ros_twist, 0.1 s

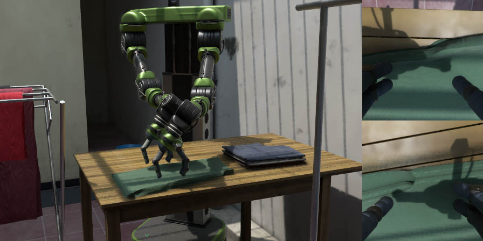R 594 178 852, 0 0 -100, -67 75 0, 72, tips 0 -45 145, 12 44 147, -12 44 147. L 743 312 852, 0 0 -100, 67 -74 0, 72, tips 0 45 146, 12 -44 146, -12 -44 147. Base. Camera 2090 966 1328, -90 -41 -18, -41 91 -1

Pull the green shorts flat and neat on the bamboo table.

right_twist: {linear: {x: 0.009, y: 0.009, z: -0.051}, angular: {x: 0.00, y: 0.00, z: 0.00}}
right_gripper: {position: 0.073}
right_thumb: {thumb_x: 0.000, thumb_y: 0.000, thumb_z: 0.000}
right_index: {index_x: 0.000, index_y: 0.000, index_z: 0.000}
right_middle: {middle_x: 0.000, middle_y: 0.000, middle_z: 0.000}
left_twist: {linear: {x: -0.005, y: -0.007, z: -0.048}, angular: {x: -0.01, y: 0.01, z: -0.04}}
left_gripper: {position: 0.073}
left_thumb: {thumb_x: 0.000, thumb_y: 0.000, thumb_z: 0.000}
left_index: {index_x: 0.000, index_y: 0.000, index_z: 0.000}
left_middle: {middle_x: 0.000, middle_y: 0.000, middle_z: 0.000}
cmd_vel: {linear: {x: 0.000, y: 0.000}, angular: {z: 0.00}}
